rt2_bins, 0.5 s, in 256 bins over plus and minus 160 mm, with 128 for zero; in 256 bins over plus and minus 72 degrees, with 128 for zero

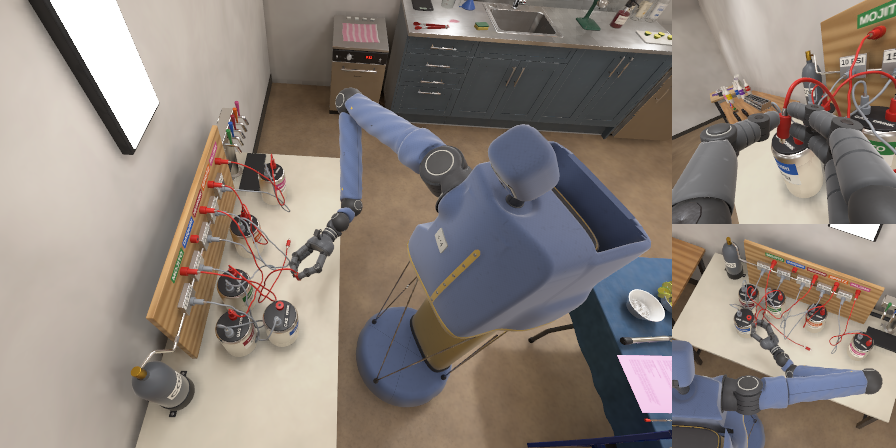R 554 -215 320, 78 62 -8, 57 -76 -32, 9, tips 0 -16 176, 15 13 178, -15 18 178. Base. Camera 657 349 1460, -21 -53 -82, -95 29 6

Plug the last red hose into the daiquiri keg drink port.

0 172 163 99 110 105 111 255 128 128 128 128 128 128 128 128 128 128 128 128
